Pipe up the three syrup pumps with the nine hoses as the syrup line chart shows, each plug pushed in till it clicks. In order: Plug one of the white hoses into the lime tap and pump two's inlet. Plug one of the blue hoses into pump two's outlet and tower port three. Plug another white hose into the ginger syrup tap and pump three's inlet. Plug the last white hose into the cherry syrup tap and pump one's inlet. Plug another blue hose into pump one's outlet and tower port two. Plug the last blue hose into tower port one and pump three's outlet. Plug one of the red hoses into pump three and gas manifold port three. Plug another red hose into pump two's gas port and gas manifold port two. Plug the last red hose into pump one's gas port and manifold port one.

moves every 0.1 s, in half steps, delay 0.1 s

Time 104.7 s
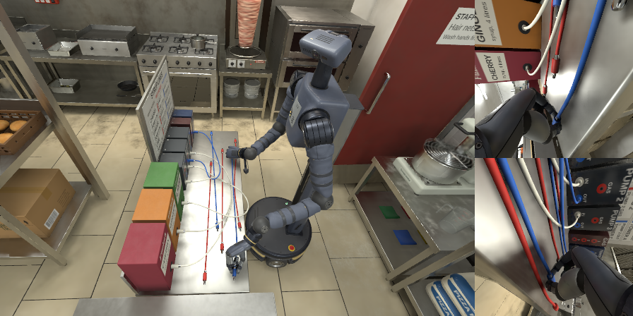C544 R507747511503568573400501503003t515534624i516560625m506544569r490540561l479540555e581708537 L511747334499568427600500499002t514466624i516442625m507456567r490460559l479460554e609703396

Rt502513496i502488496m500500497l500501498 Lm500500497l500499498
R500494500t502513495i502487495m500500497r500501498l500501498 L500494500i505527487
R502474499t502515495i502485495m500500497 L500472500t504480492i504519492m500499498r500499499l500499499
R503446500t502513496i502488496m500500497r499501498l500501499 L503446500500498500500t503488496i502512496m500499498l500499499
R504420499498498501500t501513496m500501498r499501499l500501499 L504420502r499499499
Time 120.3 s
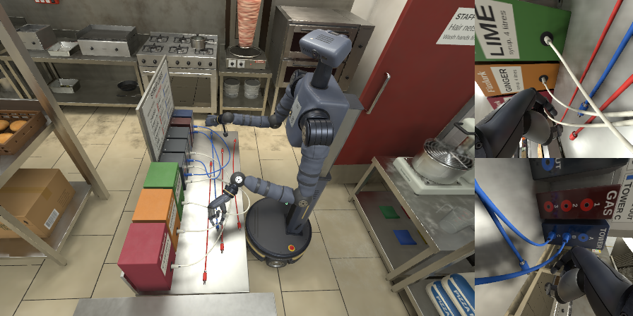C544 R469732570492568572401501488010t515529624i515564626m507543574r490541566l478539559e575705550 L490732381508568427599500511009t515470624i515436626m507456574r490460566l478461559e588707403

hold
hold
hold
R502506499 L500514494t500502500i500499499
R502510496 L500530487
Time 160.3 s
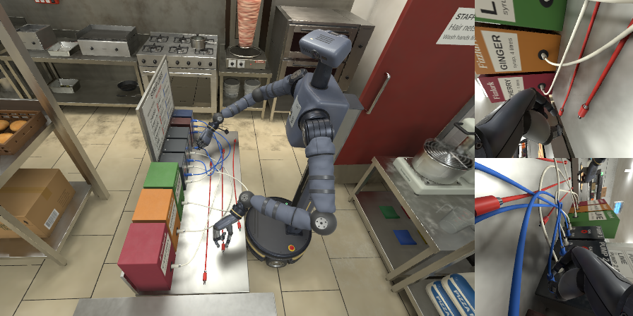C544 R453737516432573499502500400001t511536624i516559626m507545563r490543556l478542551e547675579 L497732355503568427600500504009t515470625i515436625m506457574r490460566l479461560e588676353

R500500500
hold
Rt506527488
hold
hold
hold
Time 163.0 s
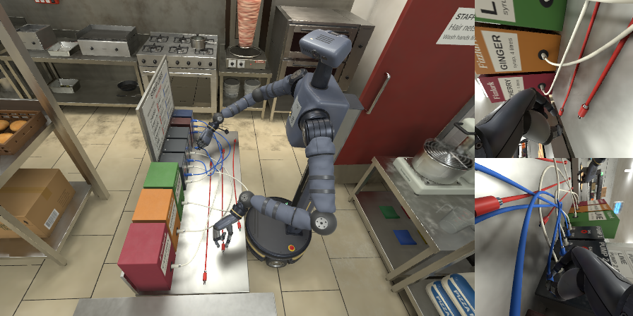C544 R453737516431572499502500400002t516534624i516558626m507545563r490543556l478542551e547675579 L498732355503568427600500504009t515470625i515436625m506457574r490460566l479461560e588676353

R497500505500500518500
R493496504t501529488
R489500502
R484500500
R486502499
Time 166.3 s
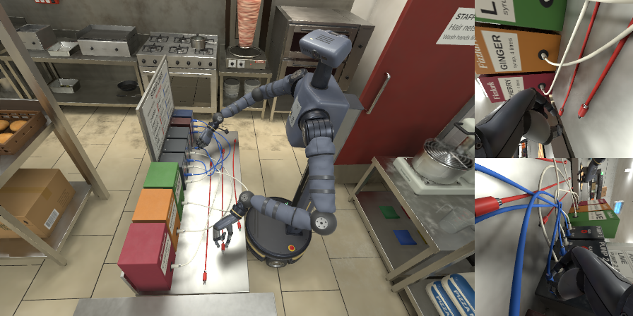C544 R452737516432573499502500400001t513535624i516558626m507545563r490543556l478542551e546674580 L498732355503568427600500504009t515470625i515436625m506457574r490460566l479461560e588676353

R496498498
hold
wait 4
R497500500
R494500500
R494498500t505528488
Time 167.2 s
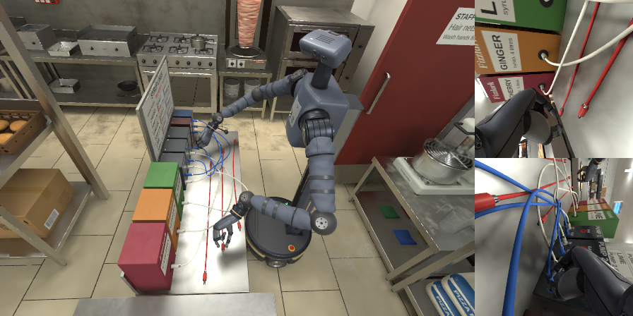C544 R452736515431572499501500400001t513535624i516558626m507545563r490543556l478542551e546674579 L498732355503568427600500504009t515470625i515436625m506457574r490460566l479461560e588676353

R493500501
R493500501
R494500502
R493502504
R491502505
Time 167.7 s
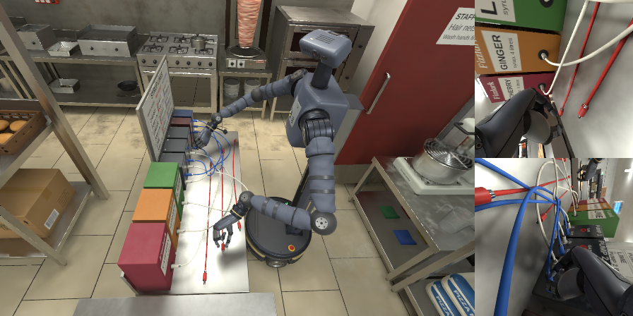C544 R450736515431573499502500400002t516535624i516557626m507545563r490543556l478542551e545674578 L498732355503568427600500504009t515470625i515436625m506457574r490460566l479461560e588676353

R490502506
hold
R491502505500500503500t500528488
hold
hold
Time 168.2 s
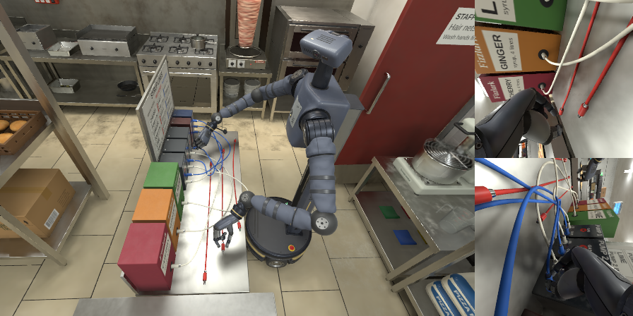C544 R450736515431572498502500400002t517535624i516557626m507545563r490543556l478542551e545675578 L498732355503568427600500504009t515470625i515436625m506457574r490460566l479461560e588676353

R491502505500494503500
R492502507501488504500
R492502507500488506500
R491502505500488506500
R493502504500492506500
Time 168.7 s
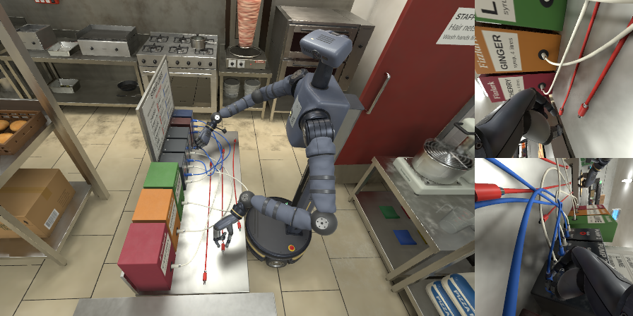C544 R450736516429571494509500400002t517535624i516557626m507545563r490543556l478542551e546676577 L498732355503568427600500504009t515470625i515436625m506457574r490460566l479461560e588676353

hold
R491502502t498528488
hold
hold
R497502503
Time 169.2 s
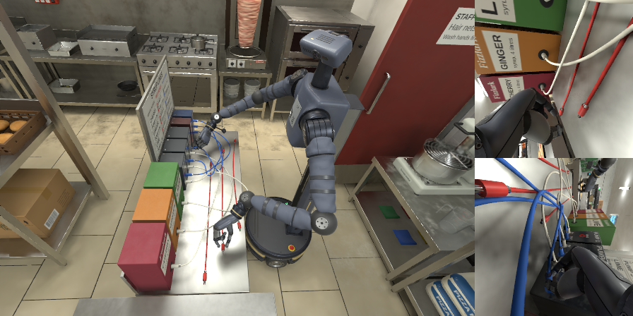C544 R450736516428569491512500401002t518535624i516557626m507545563r490543556l478542551e546677576 L498732355503568427600500504009t515470625i515436625m506457574r490460566l479461560e588676353

R500502503t497528488
R504502502
R504500502
R504500502
hold
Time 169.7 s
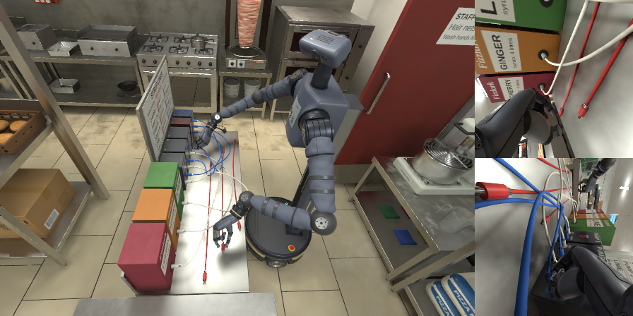C544 R451736516428569491512500401002t516535624i516557626m507545563r490543556l478542551e547677577 L497732355503568427600500504009t515470625i515436625m506457574r490460566l479461560e588676353

hold
hold
hold
R499500498
R497500497
R497500497
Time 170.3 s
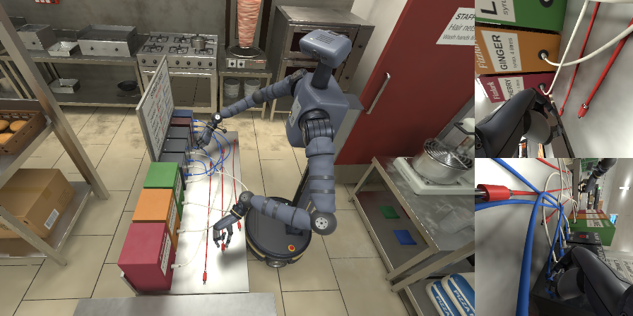C544 R451736516428569491512500401002t516535624i516557626m507545563r490543556l478542551e547677577 L498732355503568427600500504009t515470625i515436625m506457574r490460566l479461560e588676353

hold
hold
hold
hold
hold
R497500503
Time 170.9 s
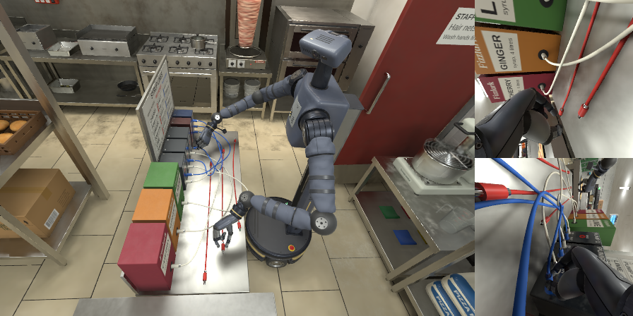C544 R451736515428569491512500401002t515535624i516557626m507545563r490543556l478542551e547677577 L498732355503568427600500504009t515470625i515436625m506457574r490460566l479461560e588676353

Rt498528488i507466481
R494500502
R494500502
R494500500t508525488i504481489
R496500498t509513493i500497499
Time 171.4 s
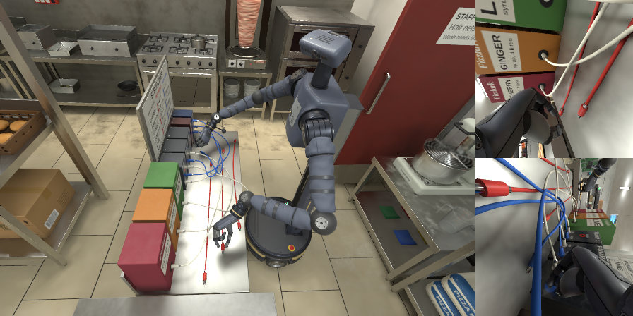C544 R450736516428569491512500401000t509553617i521531613m507545563r490543556l478542551e547677576 L497732355503568427600500504009t515470625i515436625m506457574r490460566l479461560e588676353

R497500500t506488507i496520512m499499511r500497510l501497509
hold
Ri497516509m500499509
Rt506493504
Rt505492504i498511505
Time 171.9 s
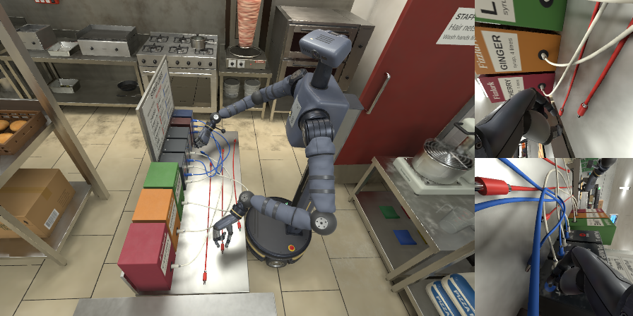C544 R449736516428569491512500401000t508550620i519540621m506543574r490540566l479539559e546678576 L497732355503568427600500504009t515470625i515436625m506457574r490460566l479461560e588676353

R506498500499506498500t506490503i498513504
R510494502497516497500t506485503i498518504
R514490504496524493500t506481503i498523504
R518488503495530491500t506482503i498522504e507482526
R520488501493532492500e522504516
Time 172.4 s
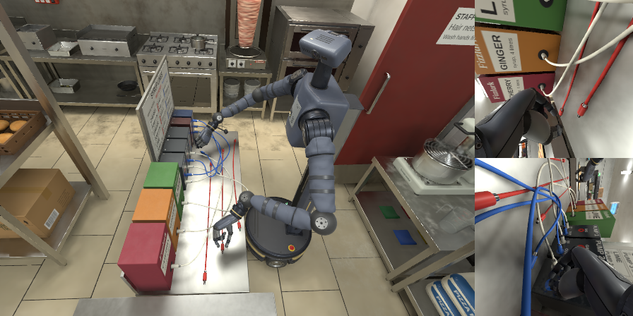C544 R452735516430572499499498400000t512536623i517558625m506543574r490540566l479539559e547675579 L498732355503568427600500504009t515470625i515436625m506457574r490460566l479461560e588676353

R520488499492534491500
R513490500492534491500t501499500i499501500
R504494499492536491500
R502498499492538491500t501500501i499500500
R500500497495538491500
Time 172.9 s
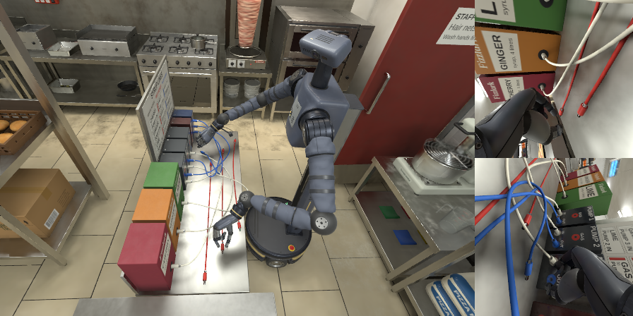C544 R455733517439578515466492406010t514529624i516564626m506543574r490540566l479539559e554682578 L498732355503568427600500504009t515470625i515436625m506457574r490460566l479461560e588676353

R499498498495536491500
R499498498493536492500
R499498498493536492500
R500500497495536491500
R500500497495532491500
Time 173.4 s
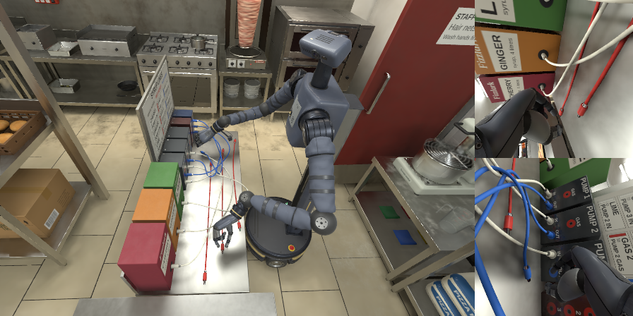C544 R456733517454584529436491424010t515529625i515564626m506543574r490540566l479539559e559693566 L498732355503568427600500504009t515470625i515436625m506457574r490460566l479461560e588676353

R500500497496526493500
R500500500499516496500
hold
R500500500
hold
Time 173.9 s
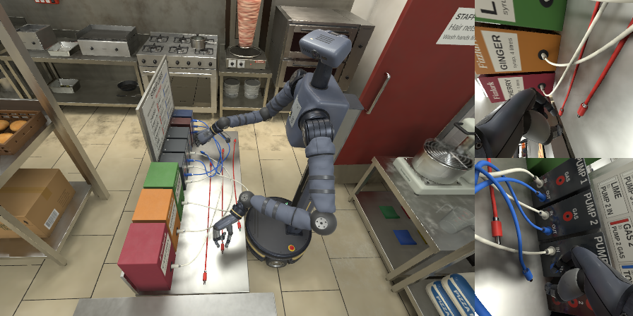C544 R456733517463586534424492436010t515529625i515564626m506543574r490540566l479539559e559697558 L497732355503568427600500504009t515470625i515436625m506457574r490460566l479461560e588676353

hold
hold
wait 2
R506512498
R510524494500502503500
R513532491
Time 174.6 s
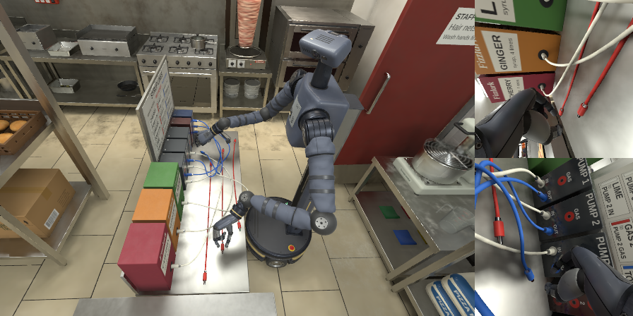C544 R457735516462586534424492436010t515529625i515564626m506543574r490540566l479539559e560697558 L497732355503568427600500504009t515470625i515436625m506457574r490460566l479461560e588676353

R515532490501502502500
R512532487501502502500
R511532485
R506526489
R505518490
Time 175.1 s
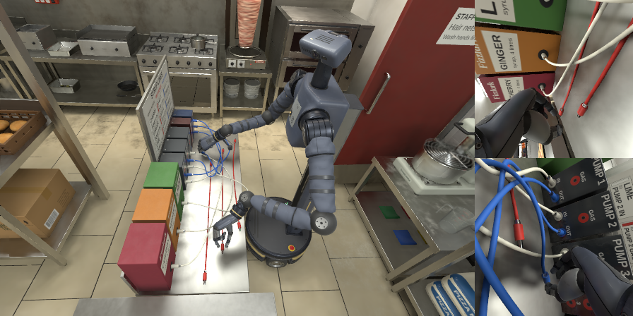C544 R460743513462586535423491437010t515529625i515564626m506543574r490540566l479539559e564700554 L497732355503568427600500504009t515470625i515436625m506457574r490460566l479461560e588676353

R503510495
R502506499
hold
hold
R502502499
Ri500499500
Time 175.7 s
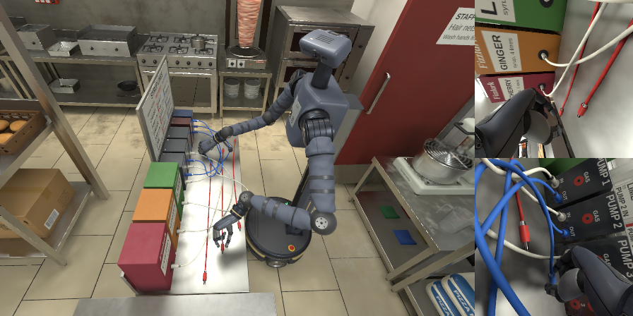C544 R460745512462586535423491437010t515529625i515565626m507543574r490540566l479539559e565701552 L497732355503568427600500504009t515470625i515436625m506457574r490460566l479461560e588676353

Rt500502500i500498500
Rt501506500i501494500
Rt500506500i501494500
Rt500506500i501493500
Rt500503499i501496499
Rt502516494i503483494m500500498r500500499l500500499
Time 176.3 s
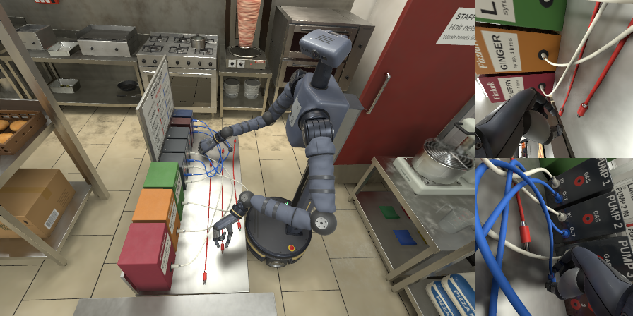C544 R460746512462586535423491437004t515534625i515561626m507543574r490540566l479539559e565701552 L497732355503568427600500504009t515470625i515436625m506457574r490460566l479461560e588676353

R500500503t503528489i505472488m500500497r500500497l500500497
Rt504534485i506467484m500500497l501500497
Rm500500497r500500497
R500500500m500500497r500500497l501501498
Rt503524490i504475489m500500497l501501498
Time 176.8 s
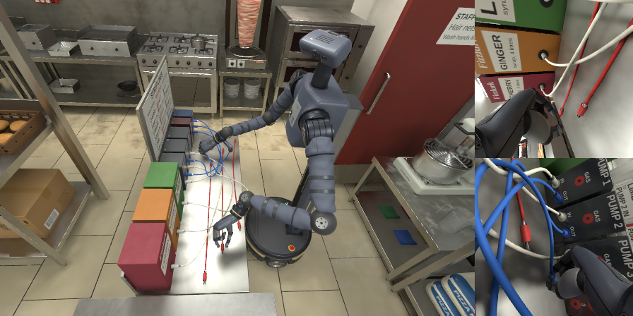C544 R460746512462586535423491437000t514536624i516559626m507543571r490540563l479539557e565701553 L498732355503568427600500504009t515470625i515436625m506457574r490460566l479461560e588676353

Rt502516495i502483494m500500497r500500497l500500498
Ri502483494m500500497r500501497l500500498
Rt502517494m500500497l500500498
Rt502517494m500500497r500501497l500501498
hold
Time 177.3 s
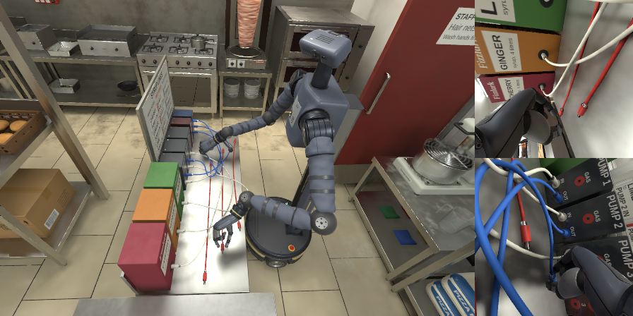C544 R460746512462586535423491437002t514535625i516560626m507544565r490541558l479540553e565701553 L498732355503568427600500504009t515470625i515436625m506457574r490460566l479461560e588676353

Rt502514495i502486495m500500499r500501500
R498498501t501505498i501495498m500500502r500499504l501499504
Rt501496499i500503499m500500508l501498504
Rt501495500i500505500m500500506r500499507l500499506
Rt500495500i499505500
Rt500497500i499504500m499500502r500501503
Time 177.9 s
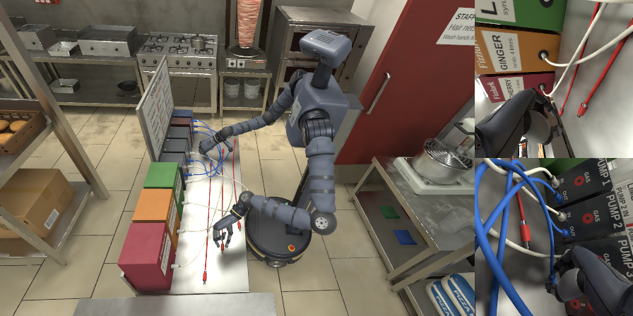C544 R460745513462586535423491437007t515531624i516562625m507544570r490540563l479539557e565701553 L498732355503568427600500504009t515470625i515436625m506457574r490460566l479461560e588676353

Ri499503500r500500502l500500502
Rm500500502
Ri499503500m500500502
Rm500500502
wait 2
R497496497496506493500
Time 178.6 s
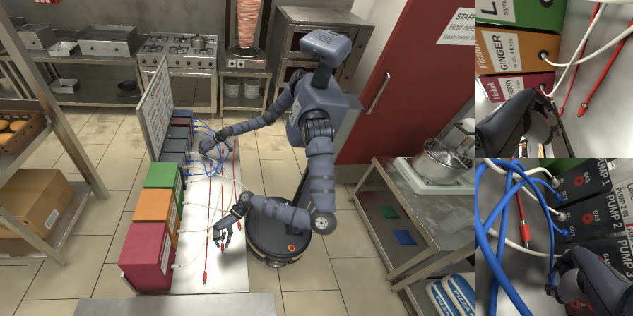C544 R460745513462586535423491437010t515529624i515565625m506543574r490540566l478539560e565701553 L498732355503568427600500504009t515470625i515436625m506457574r490460566l479461560e588676353

R496494498492512488500i500501500
R496496498493508492500
hold
Ri499500500
hold
hold
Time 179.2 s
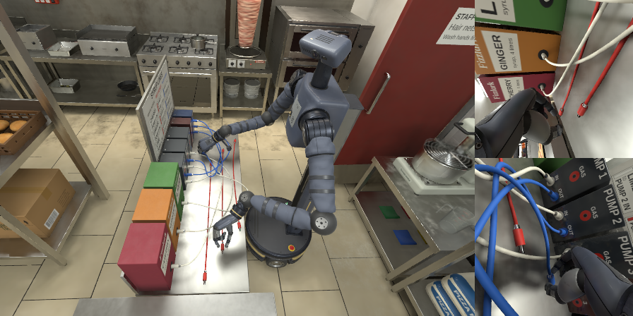C544 R460745512468589533420493441010t515529624i515564625m506543574r490540566l478539560e563701551 L498732355503568427600500504009t515470625i515436625m506457574r490460566l479461560e588676353

Rt500503500i500498500
Rt500504500i500496500
Rt500504500
Rt500504500i500496500
Rt500501500i501495500
Rt501510497i502489497m500500499r500500499l501500499
